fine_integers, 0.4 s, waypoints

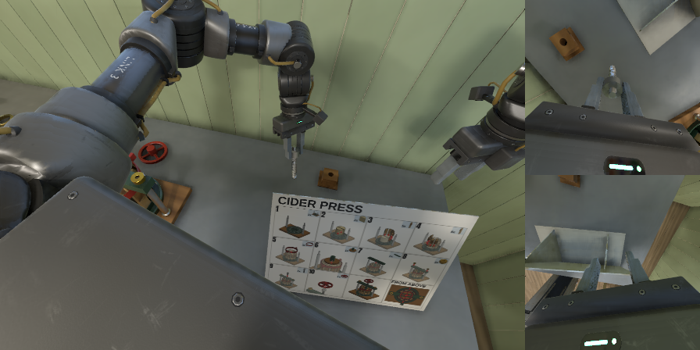R 520 -182 312, 0 -1 -100, 63 -78 0, 46. L 546 156 174, -20 -21 -96, -85 52 6, 31. Base. Camera 115 33 683, 50 27 -82, 47 -88 0
52030,-18198,31240,29597,10393,-72,4613,54561,15592,17380,14125,-24802,1270,3115,0,0,0

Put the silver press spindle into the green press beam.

51940,-18149,31297,29611,10430,-31,4613,48027,25707,18380,19698,-18297,2028,0,-2,1,-10
